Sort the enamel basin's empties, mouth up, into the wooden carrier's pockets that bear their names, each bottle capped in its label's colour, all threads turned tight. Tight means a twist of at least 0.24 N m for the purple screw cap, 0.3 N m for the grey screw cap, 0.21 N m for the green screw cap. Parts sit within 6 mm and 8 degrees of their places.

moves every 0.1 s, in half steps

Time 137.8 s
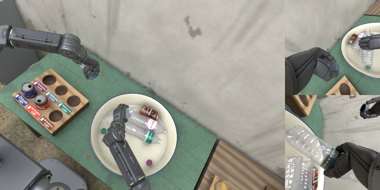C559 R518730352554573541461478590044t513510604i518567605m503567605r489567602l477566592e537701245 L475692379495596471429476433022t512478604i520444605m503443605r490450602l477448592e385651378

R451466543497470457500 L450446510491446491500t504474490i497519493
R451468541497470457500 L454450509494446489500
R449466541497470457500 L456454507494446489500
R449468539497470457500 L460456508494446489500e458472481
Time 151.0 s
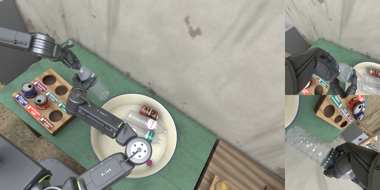C559 R476696380551508585431563536044t513511604i519567605m504567605r490567602l476567592e527676292 L463680382557580482520465409023t513478604i519443606m503443605r490450603l477448592e367636368

L498500498556580478500i499519493
L496500497565592476500t502473489m500510496e420556522
L496498497569596474500t503470487i498521492m500511496
L496498497569598474500t503466484i498523491m500512495
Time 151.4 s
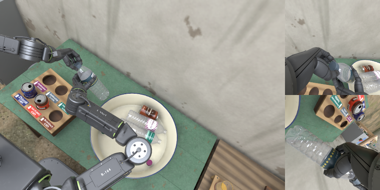C559 R475696380551508585431563536044t513511604i519567605m504567605r490567602l476567592e527676292 L462680382558579480472497404022t513478604i519443606m503443605r490450603l477448592e356643371

L498498498571598475500t503467485e430574519
L498500498569596474500
L498500498560584477500
L498500500552572480500
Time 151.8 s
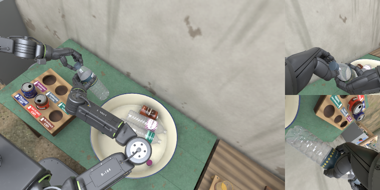C559 R475696380551508585431563536044t513511604i519567605m504567605r490567602l476567592e527676292 L462680382558579479433531433022t513478604i519443606m502443605r490450603l477448592e346654374

L498498500543560483500
L500498500539554484500
L500498500537550484500
Ri499485498l501497500 L500498498535548485500
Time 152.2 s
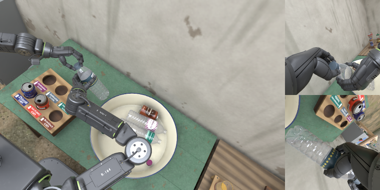C559 R475696380552508585431563536044t513511604i519567605m504567606r490567602l476567592e527676292 L462680382558578478421548462021t517478604i519443606m502444605r490450603l477448592e344661376

L500498500535548485500
L500498498534548487500t497468485m502510496
L500498498534548487500
L499498496532546487500t494468485i498524490m502508497
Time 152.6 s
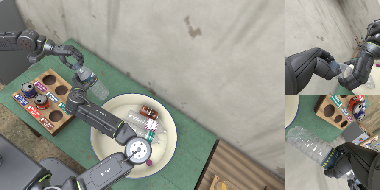C559 R475696380552508585431563536044t513511604i518568605m503567606r489567602l476566592e527676292 L462680382558578477419557490020t521477604i519443606m503445605r490450603l477448592e346672380

L499498496532546487500
L499498496532544487500t491468485
L500496498530544487500e534532515
L500496498530544489500t489468485
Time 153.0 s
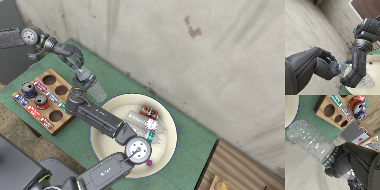C559 R475696380552508585431563537037t513515603i518566605m504564605r490564602l476566592e527676292 L462680382558578477423562518020t519477604i522444606m503444605r490450603l477448592e349679383

Rt501527492i499481496m500491498r500495499l502496500 L502498498530542489500t492469485m501511495
L501498496530540489500
L501498496528540488500
Ri500484497m500495499 L500498498528538488500
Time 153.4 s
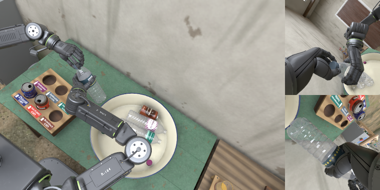C559 R476696380553507585432563537033t513516603i517562604m504560605r490562602l476565592e527676292 L462680382557578476433562541020t520477604i522444606m503444605r490450603l477448592e354682384

Re503500496 L502498498528538490500t490469485e549524512
L502498498528536490500
L501498496528536492500
L501500496526536492500t489469485
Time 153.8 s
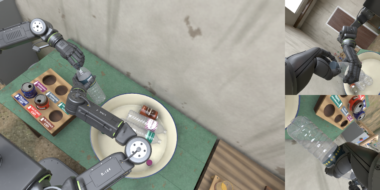C559 R476696380553508585431563537032t513517603i517562604m504560605r490561602l477565592e527676292 L462680382557579476445558560019t520476603i522444605m503445605r490450603l477448592e361685386

L500498498526534492500
Rr500498500l502496500 L500500498524532492500t488469485
L502498498524532492500
L502498498524530492500
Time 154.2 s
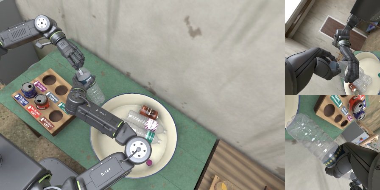C559 R475696380553507585431563537029t513518603i518561604m504558604r490560602l477564592e527676292 L462680382556579475459553574019t520476603i522444605m502445605r490450603l477448592e366686387

Rr500497500 L502498498519522495500
L501498496512514498500
hold
Lm502512495
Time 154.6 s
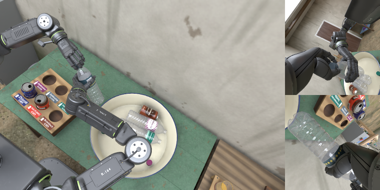C559 R476696380553508585431562537029t514518603i517561604m504558604r490560602l477563592e527676292 L462680382556579475465550580017t517475603i522448604m503442605r490450603l477448592e369685387

Rt499524494r500496499l500497500 L500498498
Lt490470486i495518492m502515494r500502499
Lt494476490i495515494m501511496
Lt497492498i499505499m501504499r500501500
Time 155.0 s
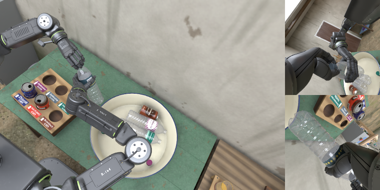C559 R476696380552508585431562537029t514518603i517560604m504558604r489559602l477563592e527676292 L462680382556579475466549580018t516476604i519448604m503442606r489450602l477448592e370685387

Lt501500500i503500500m499500500r500499500l500499500
Lt501501500i503499500m500499500r500498500l500498500
Lt499501500i501498500m500498500r500497500l500497500
Lt498502500i501498500m500497500r500497500l500497500
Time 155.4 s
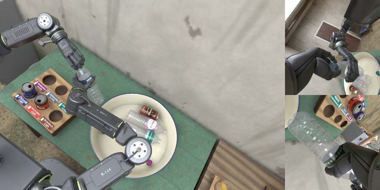C559 R475696380552508585431563536029t514518603i517560604m504558604r489559602l477563592e527676292 L462679382556579475466549580023t519478604i522445605m503440606r489448602l477445592e370685387

Rt498524493l501497500 Lt497506500i500495500m500495500r500493500l500493500
Lt495512500i499487500m500490500r501487500l501488500
L500500498i496485499m501493499l500488500
R500498498500500498500 Lt497506500i496491500m501497499r500490500l500491500
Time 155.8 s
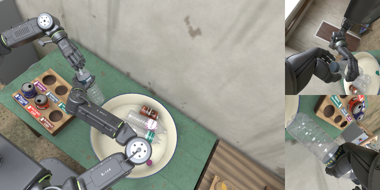C559 R475696380551508585431563536029t513518603i518560604m503558604r489559602l477564592e527676292 L462680382556579476466549580045t514489604i520431605m503432605r490435603l477433592e370685387

Li497498500
hold
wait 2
L500498498491494505500t500496500i499502500r500502500l500501500
L500498498482488511500t500488499i499506500m500503500
